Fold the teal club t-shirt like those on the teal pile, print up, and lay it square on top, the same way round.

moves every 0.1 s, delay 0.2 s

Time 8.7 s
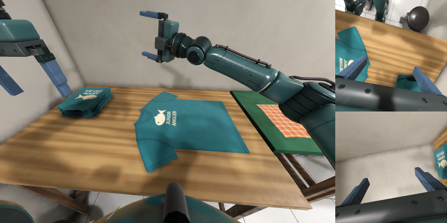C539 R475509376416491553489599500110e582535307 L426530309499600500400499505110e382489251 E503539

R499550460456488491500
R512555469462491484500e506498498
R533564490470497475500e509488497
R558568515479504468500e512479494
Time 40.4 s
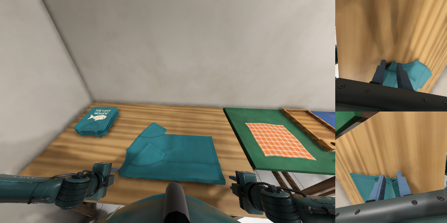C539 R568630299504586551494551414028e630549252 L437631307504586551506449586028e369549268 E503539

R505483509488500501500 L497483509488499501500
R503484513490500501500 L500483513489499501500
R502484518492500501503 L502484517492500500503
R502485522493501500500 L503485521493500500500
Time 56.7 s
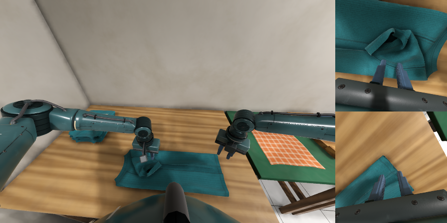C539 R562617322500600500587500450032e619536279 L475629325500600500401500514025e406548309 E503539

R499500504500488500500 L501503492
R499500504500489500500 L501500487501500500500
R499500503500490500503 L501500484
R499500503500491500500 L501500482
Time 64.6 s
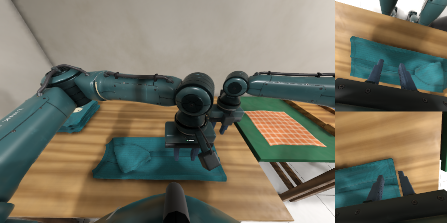C539 R548587330500600500600500499035e610523288 L510576297500600500400500501037e438528317 E503539

hold
hold
hold
hold
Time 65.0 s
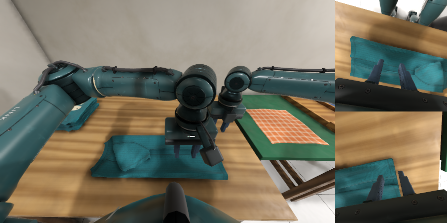C539 R548584330500600500600500499035e610522288 L510574297500600500400500501037e438527317 E503539

R499502500 L509505500
R498504501500500500503 L518509501
R498506501 L527514501
R497507501 L533517501
R496508501 L540520500
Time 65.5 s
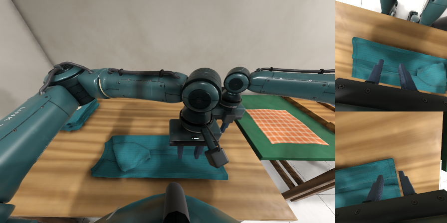C539 R548585330500600500600500499038e609523288 L514576297500600500400500501037e442528317 E503539

R496508501 L543521500500500500503
R496508501 L541520501
R496507501 L537518501
R497506501 L531515500500501499500
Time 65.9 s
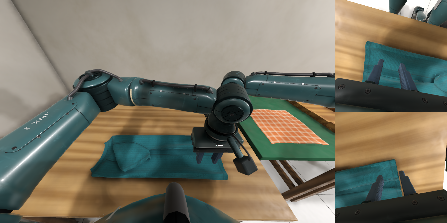C539 R546588331500600500600500499038e608524289 L530584297500600500400500501040e457532316 E503539

R498505501 L522511500
L512506500
R499501500
hold
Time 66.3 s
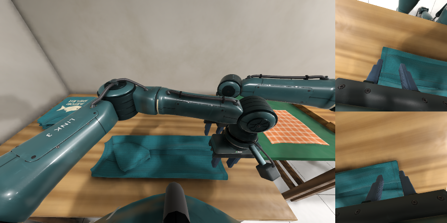C539 R545591331500600500600500499038e607525291 L542590297500600500400500502040e469536313 E503539

hold
hold
R500504500 L500505500
R500510500 L500510500
R500516500 L499516500
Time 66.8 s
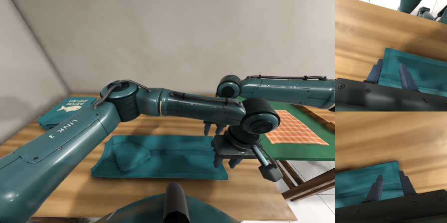C539 R545591331500600500600500499038e607525291 L544591297500600500400500502040e470536312 E503539

R500518501 L499519500
R500519501 L499521499
R500519501 L499520499
R500517501 L499517499
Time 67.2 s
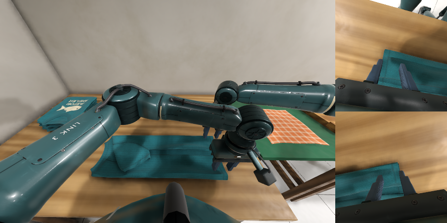C539 R545596332500600500600500499038e607528292 L543597297500600500400500502040e470539312 E503539

R500513500 L500512500e499504500
R500507500e500500500 L500507500
hold
hold
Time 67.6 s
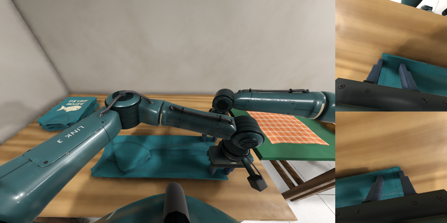C539 R545603332500600500600500499038e606531293 L543603297500600500400500502040e470542312 E503539

hold
R499504500500500500494 L498504500500500500493
R498504500500500500490 L497504500499500500490
R497504500 L497504500
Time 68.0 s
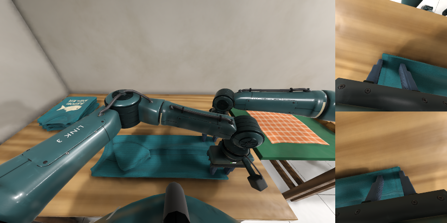C539 R545602332500600500600500499038e606530293 L543603297501600500400501502040e470542312 E503539

R497504500499500501492 L497504501500500501492
R497504500 L496504501
R497505500499501500495 L496504501500500501496
R497505500 L496504501
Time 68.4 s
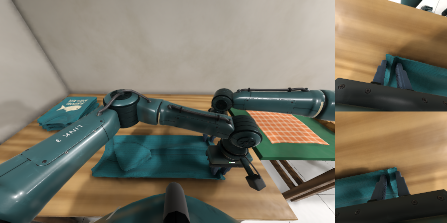C539 R543602332500600500600500499023e606530293 L542603297501600500400501502023e469542313 E503539

R497504499500500500494 L496504501500500501493
R497504499 L495504500
R496505499499500501493 L495505500500500501493
R496505500499500501493 L495505501500500501493
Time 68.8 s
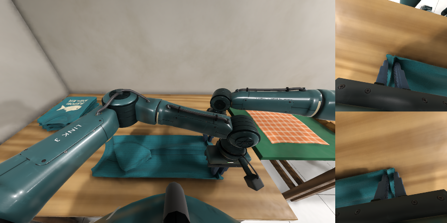C539 R542602332500600501600500499014e605530294 L541603297501600500400501502015e468542313 E503539

R496505500 L495505501
hold
hold
hold
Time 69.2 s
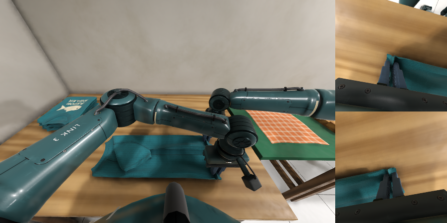C539 R541602332500600500600500499008e604530295 L540603297501600500400501502009e467542314 E503539

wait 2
R497495499 L498495501
R496485499 L498485501
R495478500 L497478500e498485502
R495476500500500500500 L496476499500500500500
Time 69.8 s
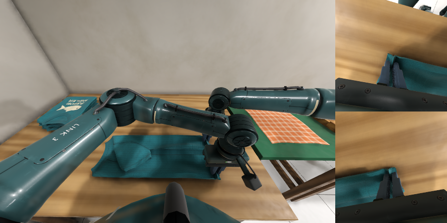C539 R540601332500600500600500499007e604530294 L539601297500600500400500501008e466541313 E503539

R494475500 L494475500
R492474501e493484502 L492474500
R488472500 L489471500
R484470500 L485470500
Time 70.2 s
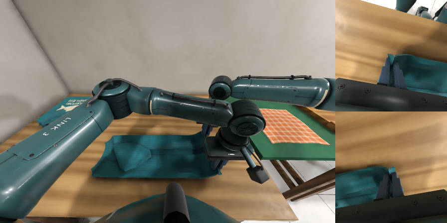C539 R538590332500600500600500499007e603526294 L537591297500600500400500501008e465536314 E503539

R480469500 L479469501
R476469501 L475469501
R470469501 L470469501
R465469501e470482511 L466470500
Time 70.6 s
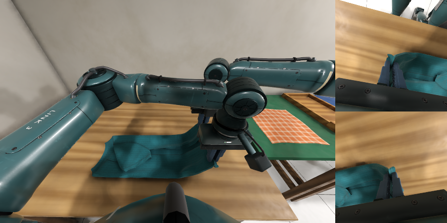C539 R531577332500600500600500499007e598519296 L530578297500600500400500501008e459530315 E503539

R461473500e466482511 L461473500
R458476501e463485511 L457476501
R455481501e460489511 L455481501e455484496
R454485501e458491510 L454485501e452481492
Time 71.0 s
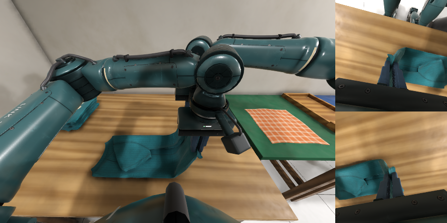C539 R515565332500600500600500499007e586512301 L515565297500600500400500501008e446524317 E503539

R454490500e458494508 L455490500e453489491
R455494501e458496506 L456494500e455499490
R458498501 L458498501
R462501501 L461501501
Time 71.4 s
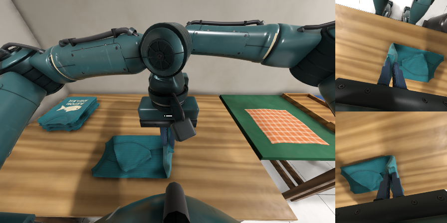C539 R496559332500600500600500499007e568508305 L496560298500600500400500501008e426519314 E503539

R465504500 L465503500
R469505500 L468505501
R473506501 L472507501
R475507501e475503498 L475507501
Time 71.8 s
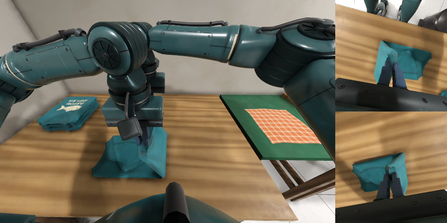C539 R480560332500600500600500499007e552509306 L480560298500600500400500501008e409521309 E503539

R477508501e477502497 L478507500
R481507500 L481507500
R489505500 L489505500
R496502500 L496502500
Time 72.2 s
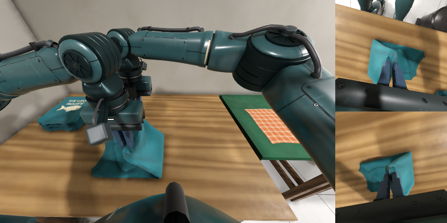C539 R470563333500600500600500499007e541511306 L470563298500600500400500501008e398525304 E503539

hold
hold
hold
hold
